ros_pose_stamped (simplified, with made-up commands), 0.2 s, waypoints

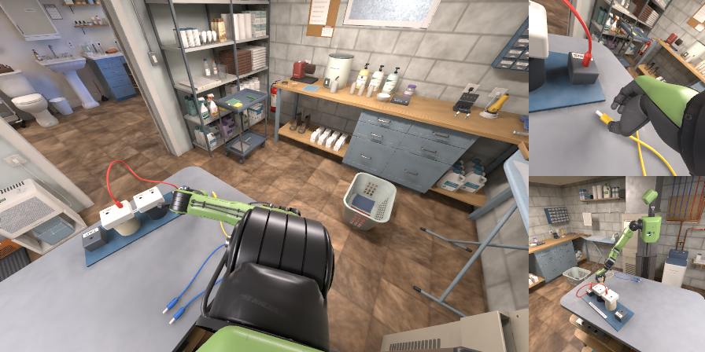R 452 -472 45, 7 0 -100, 17 -99 1, 24, tips 15 27 124, 24 67 125, 6 67 125, -10 40 66. Base. Head -77 44. Camera 68 -81 696, 16 -70 -69, -98 -22 0
pose: {position: {x: 0.4519, y: -0.4716, z: 0.0452}, orientation: {x: 0.996, y: 0.084, z: 0.037, w: 0.004}}
gripper: {position: 0.0244}
thumb: {thumb_x: 0.0153, thumb_y: 0.0273, thumb_z: 0.1240}
index: {index_x: 0.0240, index_y: 0.0666, index_z: 0.1255}
middle: {middle_x: 0.0062, middle_y: 0.0667, middle_z: 0.1255}
ring: {ring_x: -0.0101, ring_y: 0.0403, ring_z: 0.0660}
base: {forward: 0.0000, left: 0.0000, turn_left: 0.000}
head: {pan: -1.352, tilt: 0.768}

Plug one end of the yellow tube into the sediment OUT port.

pose: {position: {x: 0.4499, y: -0.4715, z: 0.0282}, orientation: {x: 0.996, y: 0.086, z: 0.039, w: -0.004}}
gripper: {position: 0.0247}
thumb: {thumb_x: 0.0148, thumb_y: 0.0271, thumb_z: 0.1242}
index: {index_x: 0.0242, index_y: 0.0667, index_z: 0.1256}
middle: {middle_x: 0.0067, middle_y: 0.0671, middle_z: 0.1250}
ring: {ring_x: -0.0098, ring_y: 0.0403, ring_z: 0.0662}
